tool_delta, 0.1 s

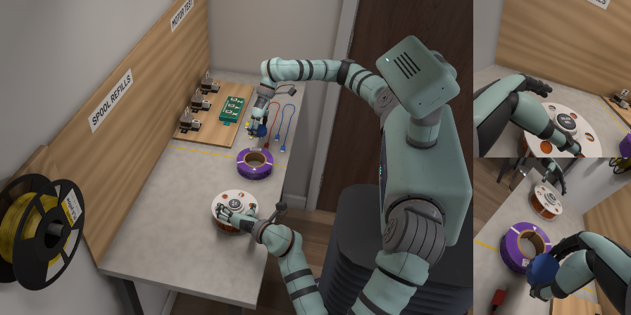R 78 882 1080, 0 100 1, -56 1 -83, 49, tips 13 6 105, 18 68 105, 3 68 105. L 3 902 757, -14 37 92, 99 9 11, 81, tips 13 11 103, 18 -89 104, 3 -90 105. Base. Camera 1839, 0 68 73, 100 0 0

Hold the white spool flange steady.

R517552499499501468485t501520498i499487498m500493499 L500500499500500500500t500500500i500500500m500500500 B500500500
